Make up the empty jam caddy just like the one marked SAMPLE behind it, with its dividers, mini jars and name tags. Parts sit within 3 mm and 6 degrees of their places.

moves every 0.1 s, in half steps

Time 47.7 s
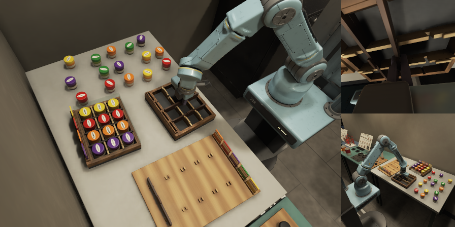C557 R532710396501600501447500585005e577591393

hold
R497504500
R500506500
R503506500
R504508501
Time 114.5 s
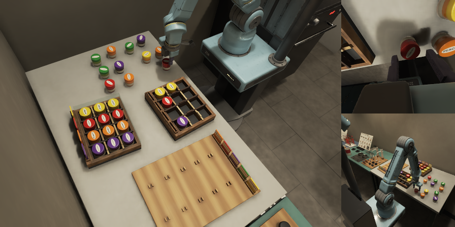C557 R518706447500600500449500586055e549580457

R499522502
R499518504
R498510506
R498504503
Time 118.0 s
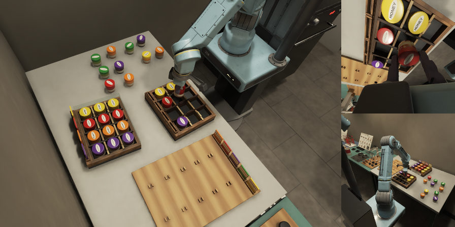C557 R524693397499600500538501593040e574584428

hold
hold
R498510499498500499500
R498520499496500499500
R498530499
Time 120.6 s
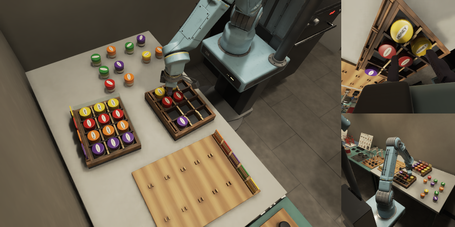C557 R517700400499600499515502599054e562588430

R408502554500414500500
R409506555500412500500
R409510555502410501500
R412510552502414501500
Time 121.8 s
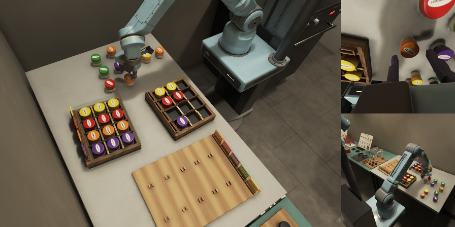C557 R480704423500600500415500553055e532597450

hold
hold
hold
R502508501
R502518501497500500500
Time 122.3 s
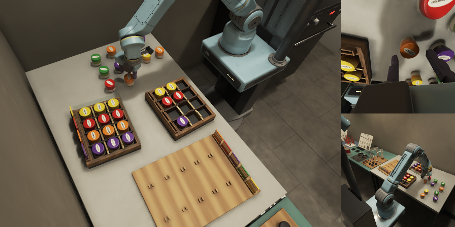C557 R479705423500600500415500553055e531598450

R502524501
R499524502
R496518502
R495510504
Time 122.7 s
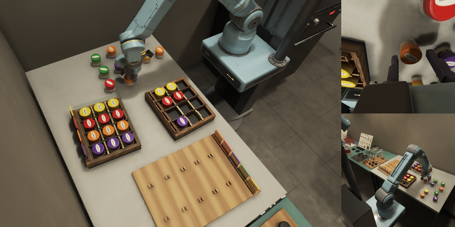C557 R479710423500600499415501552055e529600450

R498504503
hold
R500500500500500500479
hold
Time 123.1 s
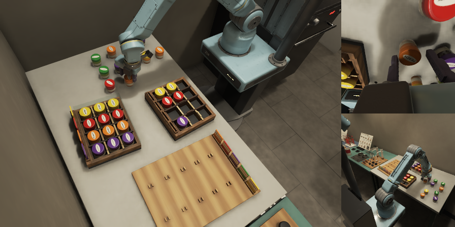C557 R479710423500600499415500552054e529600450

hold
hold
R500502500
hold
hold
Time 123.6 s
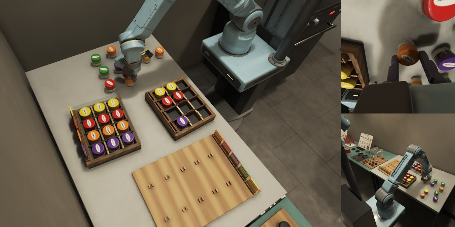C557 R479710423500600499415500552041e529600450

R500502500500500500490
hold
hold
hold
hold
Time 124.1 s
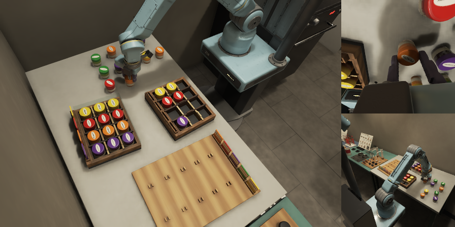C557 R479710423500600499415500552040e529600450

R500486500
R501470498500502500500
R509452492500518500500
R516444482502538501500
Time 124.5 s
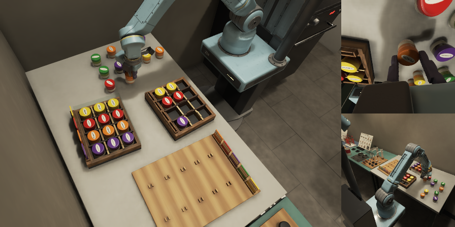C557 R480703422500600499420500560040e532597450

R527452470500562500500
R537462463501582498500e555478453
R541472458501592498500e558484446
R543480455500592500500
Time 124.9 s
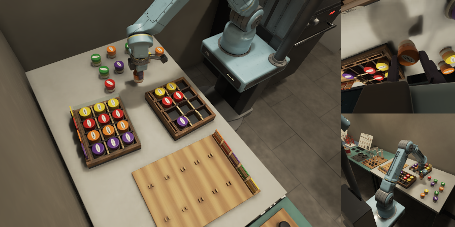C557 R488696414500600500469500595040e543592441

R541484455500594500500
R542486457500594500500
R542490457500594500500
R541490458500594500500
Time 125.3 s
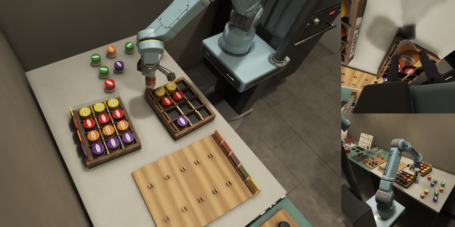C557 R497693405499600500539500592040e555591431

R542492457500594500500
R542494457500594500500
R542496457500596500500
R541498458500594500500
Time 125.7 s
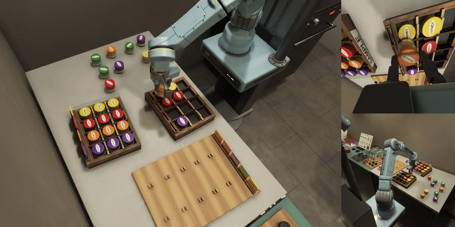C557 R506691395499600501590500544040e567593421

R541500458500592500500
R540500460500590500500
R533502465500574500500
R527502473499554502500
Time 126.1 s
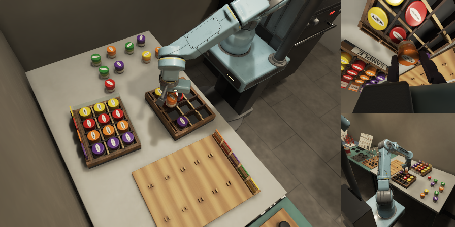C557 R514692387500600502599501486040e578597412

R521506478499528502500
R519508482500508500500
R511506488
R506502495
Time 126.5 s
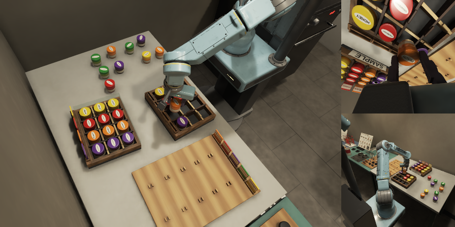C557 R517693384499600502597501478040e582599409

R501502498498500499500
hold
R500500500
hold
hold
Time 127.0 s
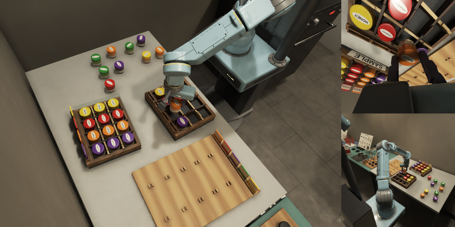C557 R517693384500600501597500478040e582599409

hold
R500506500
R500516500500502503500
R500530500
R501538498
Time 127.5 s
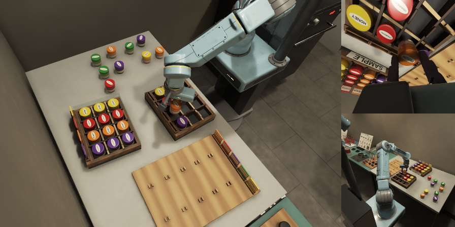C557 R517697383499600501597502477040e582601408

R500544500
R500542500
R500532500
R500520500
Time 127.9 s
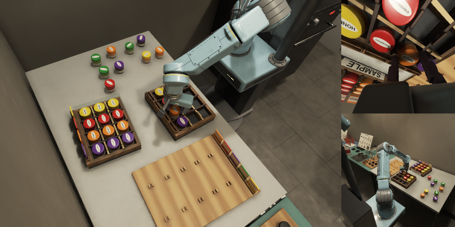C557 R517705383498600501597502477040e580605405

R502510501
R500506500500500500510
R500504500500500500509
hold
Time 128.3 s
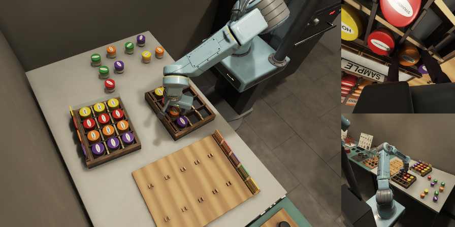C557 R517707383498600501597502477049e579606404

hold
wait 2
R497492500
R495482504500498500500
R493468510500494500500
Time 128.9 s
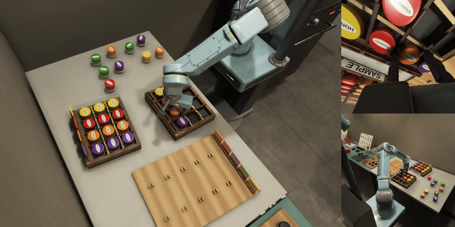C557 R517705384498600501597502478050e579605405

R490462520500486500505
R483468547500466500500
R471478576501446498500
R463488597501432498500
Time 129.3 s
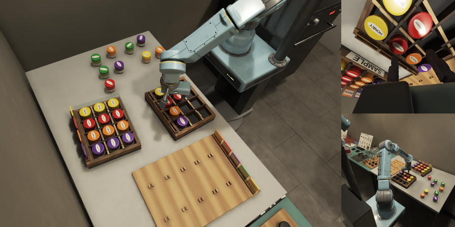C557 R514699391498600501600502496055e575597413

R460494607501424498500
R459500612501422498500
R458504613500422500500
R460508615500420500500
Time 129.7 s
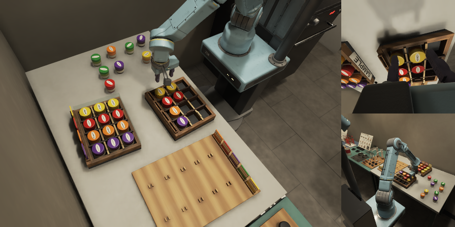C557 R505698414499600500586501550055e560589430

R461508613501420498500
R459512612501420498500
R459514609500424500500
R463516600500436500500
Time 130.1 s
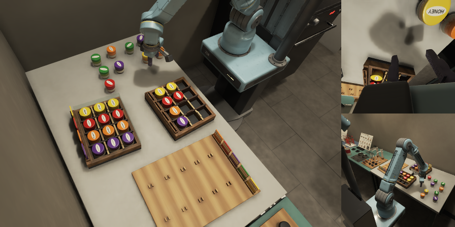C557 R496701442500600500537500593055e546586448

R470516585502452501500
R480516557502474501500
R490512530
R495506514
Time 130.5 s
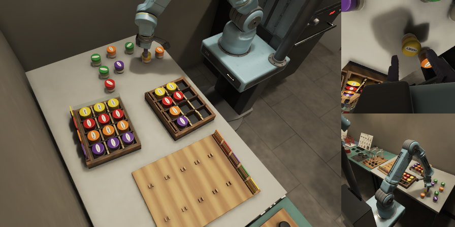C557 R491704455499600500515500599055e539587458

R498502506
hold
hold
hold
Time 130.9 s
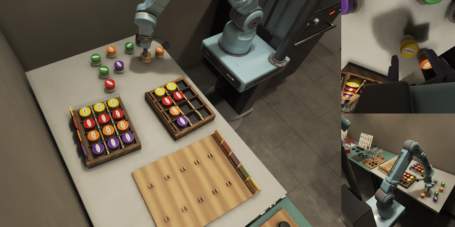C557 R491705456499600500515500599055e539587458

R499510502
R499520502500502497500
R499524502
R500522500500500500500
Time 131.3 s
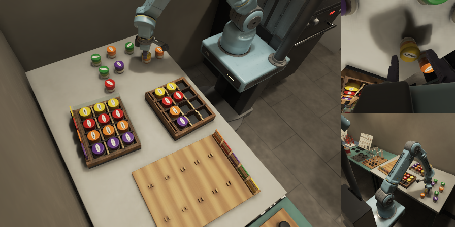C557 R491708456501600500516500599055e536589458

R500518503
R501510506
R501504506
hold
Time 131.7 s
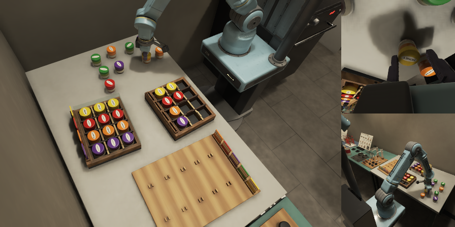C557 R491710457500600500516500599055e535591458

hold
R500500500500500500479
hold
hold
R500502500
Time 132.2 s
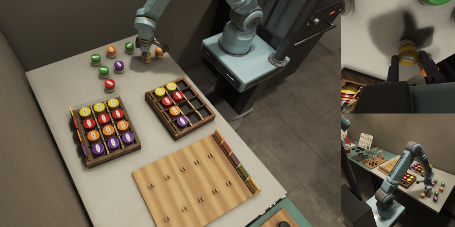C557 R491710457500600500515500599041e535591458

hold
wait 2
R500502500500500500490
hold
hold
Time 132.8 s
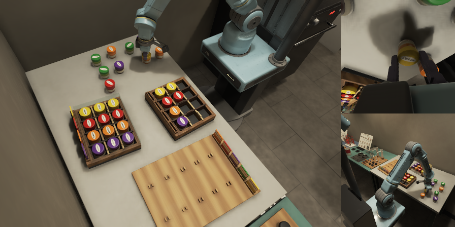C557 R491710457500600500515500599040e535591458

hold
hold
R500490500
R501478498500502500500
R509474492500514500500
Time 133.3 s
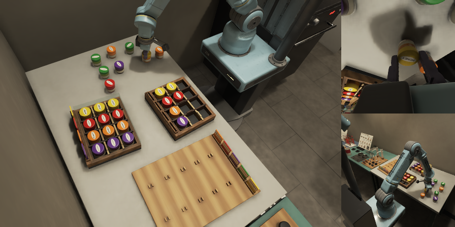C557 R491708457500600500516500599040e536589458

R519476482500532500500
R534474468500554500500
R544472458500572500500
R551474451500582500500
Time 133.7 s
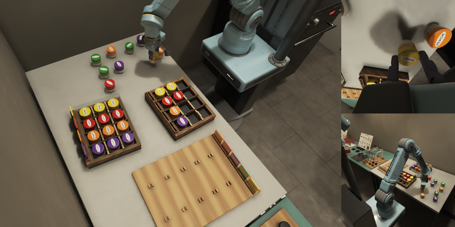C557 R498703451500600500552500586040e545585451

R553476449500588500500
R554476448498588499500
R554476448498590499500e573492442
R553478449500590500500
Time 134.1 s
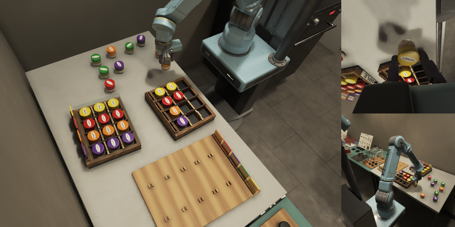C557 R509697439500600500594500535040e560582439

R557480447500590500500
R554484451498586499500
R549486454498582499500
R540490463500564500500
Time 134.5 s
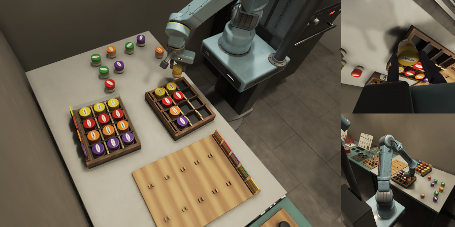C557 R521693428500600500594500465040e576583429

R531494471500546500500
R523498479500524500500
R518502483
R511502488
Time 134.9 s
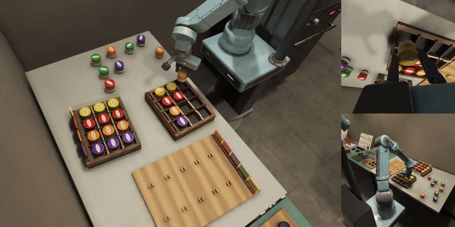C557 R526693423499600500587501451040e584584425

R505502494500500500500
hold
hold
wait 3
R502508501
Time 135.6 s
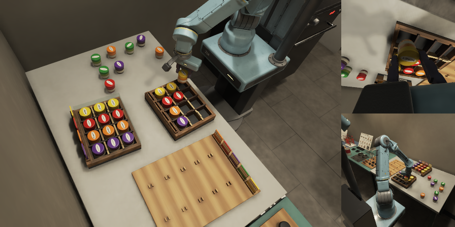C557 R526693423499600500587501451040e584584424

R500518503502500501500
R499530502
R500538500
R500542500
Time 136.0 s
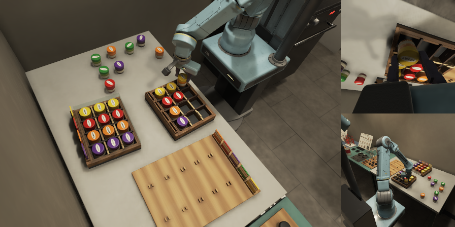C557 R527700423499600501587501451040e581587421

R500542500
R500532500
R500520500
R500510500
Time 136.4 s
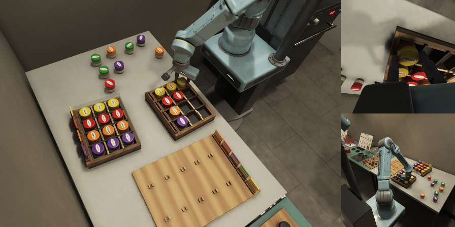C557 R526706423499600501587502451040e577591418

R500508500500500500510
R500504500500500500509
hold
hold
hold
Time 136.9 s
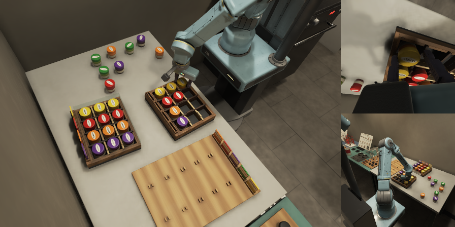C557 R526707423499600501587502451050e577591418

hold
R499492502
R495480504
R489468502500498500500
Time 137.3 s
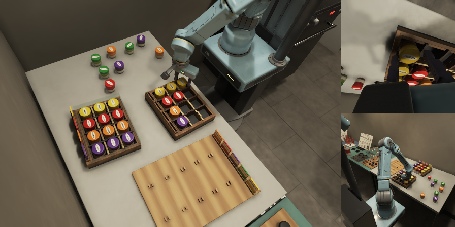C557 R526704423499600501587501452050e577590419

R477464498500494500505
R448468493500488500500
R417478491500480500500
R393490490500474500500
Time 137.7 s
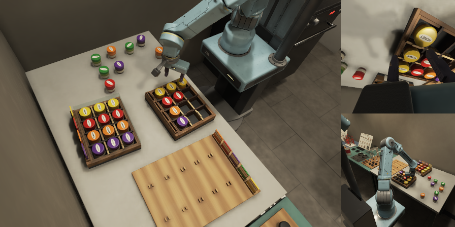C557 R512698422499600500592501462055e574590421

R384496489501470498500
R380500488501468498500
R378504487498470499500
R377508488498470499500
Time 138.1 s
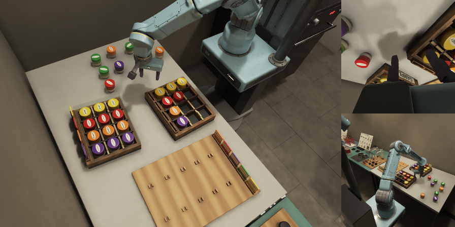C557 R489698420500600501598500481055e555599421

R380510488500470500500
R382512487499468502500
R384514489499470502500
R391518489500476500500
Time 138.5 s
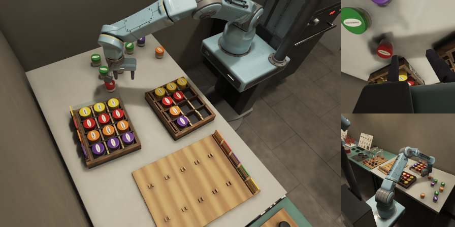C557 R460701417500600501600500506055e536613425

R408518489500482500500
R439516492497490500500
R466512495
R486508495
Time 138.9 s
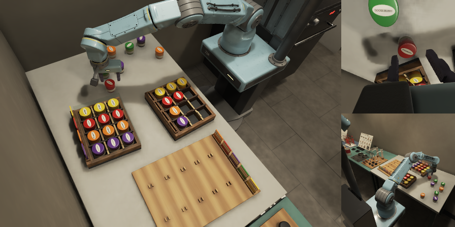C557 R449704416501600500599499512055e525625429

R494502498
R497502500
hold
hold
